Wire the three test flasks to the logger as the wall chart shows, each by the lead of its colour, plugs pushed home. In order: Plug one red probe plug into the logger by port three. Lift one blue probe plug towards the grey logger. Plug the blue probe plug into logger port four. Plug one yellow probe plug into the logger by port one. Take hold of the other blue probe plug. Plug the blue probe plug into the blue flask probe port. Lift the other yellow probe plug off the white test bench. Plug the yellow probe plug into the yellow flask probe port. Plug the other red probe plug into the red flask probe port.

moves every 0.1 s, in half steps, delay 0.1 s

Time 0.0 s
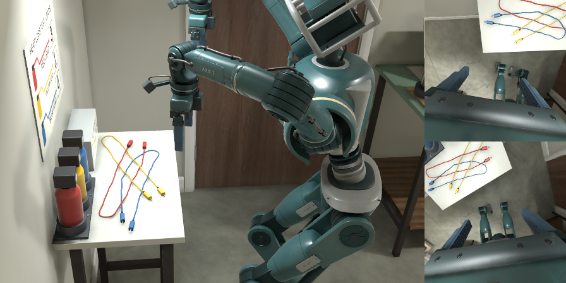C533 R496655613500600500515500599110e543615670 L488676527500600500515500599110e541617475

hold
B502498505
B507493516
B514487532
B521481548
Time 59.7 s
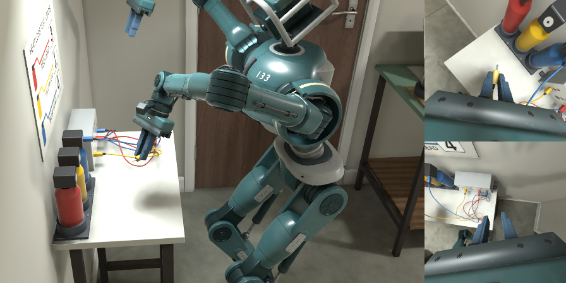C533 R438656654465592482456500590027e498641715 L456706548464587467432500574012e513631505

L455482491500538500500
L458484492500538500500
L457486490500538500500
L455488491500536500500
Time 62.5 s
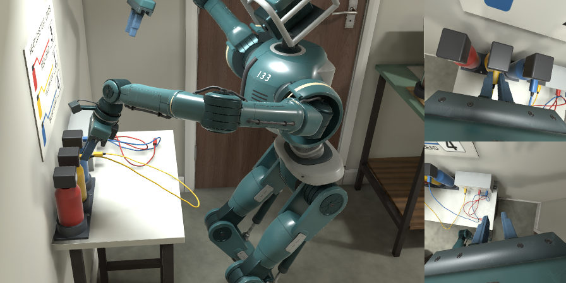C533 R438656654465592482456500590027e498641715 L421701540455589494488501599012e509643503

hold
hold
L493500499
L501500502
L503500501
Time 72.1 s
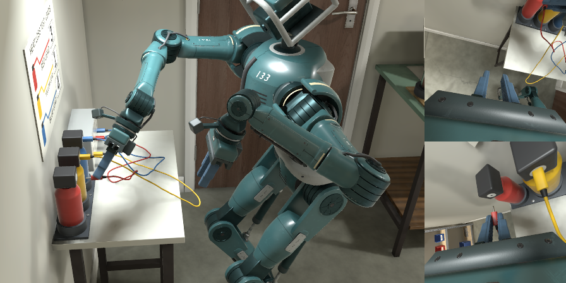C533 R432700517453569445489557581012e469653621 L500685495461592496490500599027e585663468

R481498503
R482500500
R479500497
R476500496
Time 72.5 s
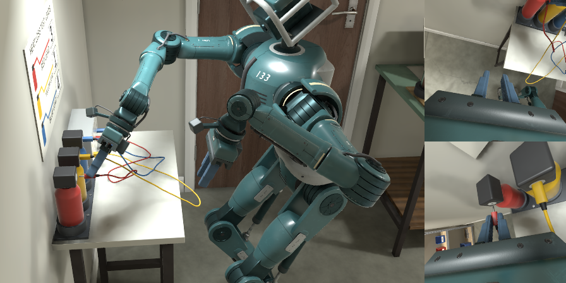C533 R428699517453569445489558581012e469653621 L500685495461592496490500599027e585663468

R476500496
R473500500
R473500500
R475500499
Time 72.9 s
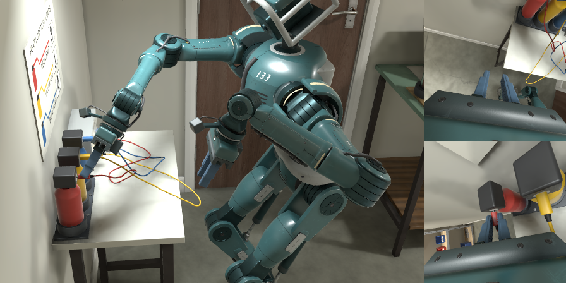C533 R425699516454569444489558581012e469655619 L500685496461592496490500599027e585663468

R475500499
hold
hold
R495500503
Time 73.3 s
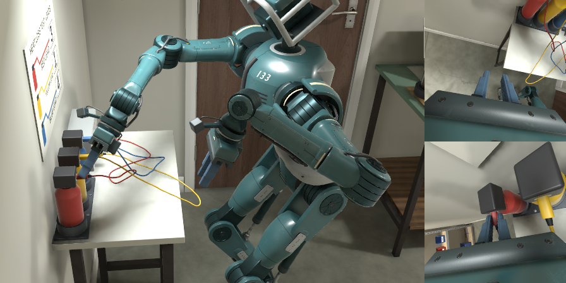C533 R424699516454570445489557581012e470656618 L500685496461592496490500599027e585663468

R502500504
R504500504
hold
hold
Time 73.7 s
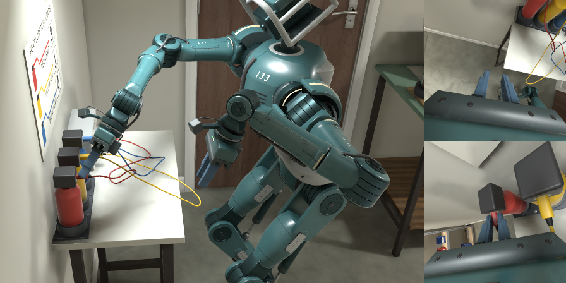C533 R424699516453568444489558581012e469656619 L499686495461592496490500599027e585663468

R504500503502500499515
hold
hold
hold
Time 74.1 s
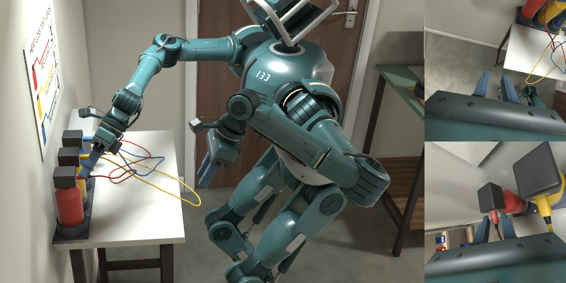C533 R424699517453569445489558581027e469655619 L500685496461592496490500599027e585663468

R502498504
R513484513
R527468527
R536454545
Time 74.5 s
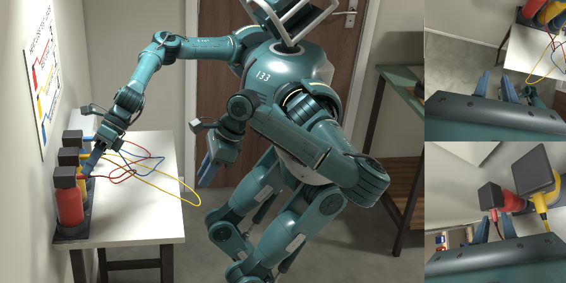C533 R426697519453569445489557581027e469654621 L500685495461592496490500599027e585663468

R541448560
R542446571e494442574
R542446577
R542450580
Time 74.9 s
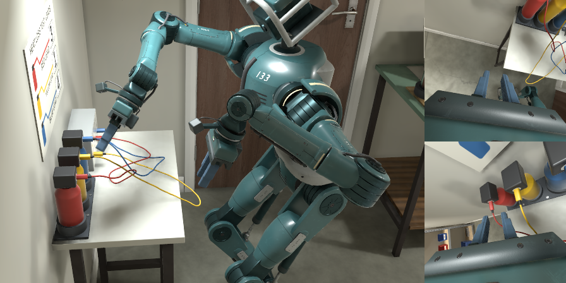C533 R435686532453568445489558581027e467643635 L500686495461592496490500599027e585663468

R538452582
R536454578
R534458574
R527468560
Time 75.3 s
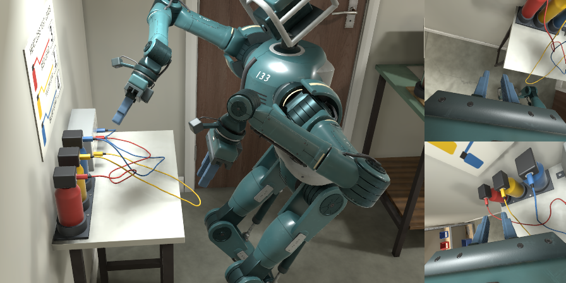C533 R443676549453568445488558581027e467635652 L500685495461592496490500599027e585663468

R516476541
R508488521
hold
hold
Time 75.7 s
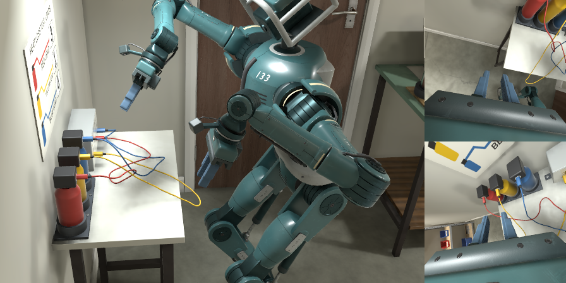C533 R446672557453569445489557581027e469632662 L500685495461592496490500599027e585663468

hold
hold
hold
hold
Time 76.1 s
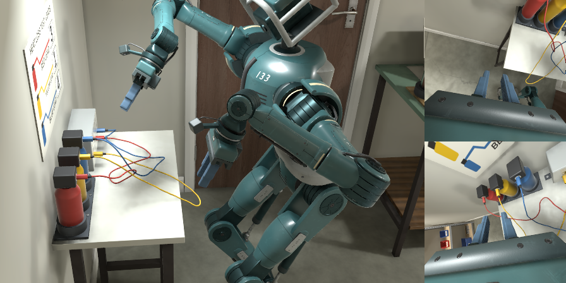C533 R446672556453569445489557581027e469632662 L500685495461592496490500599027e585663468

hold
hold
hold
hold
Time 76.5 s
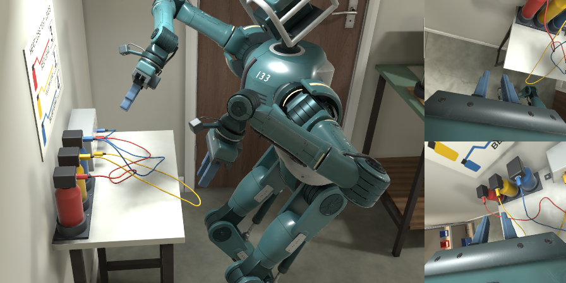C533 R446672556453569445489557581027e469632662 L500685495461592496490500599027e585663468

done
